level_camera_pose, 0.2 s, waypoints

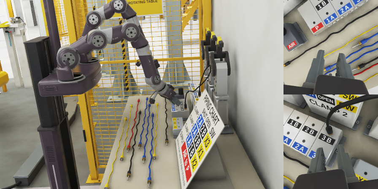R 144 590 1597, 55 76 35, 54 0 -84, 25. L 50 506 1772, 30 95 -3, -71 20 -68, 25. Base. Camera 702, -3 31 95, 100 8 0
R536648649555576535554500416025 L512627693530595497429520432025 B500500500

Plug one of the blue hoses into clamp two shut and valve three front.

R529641644546583531555501416025 L510631695526596507422525442025
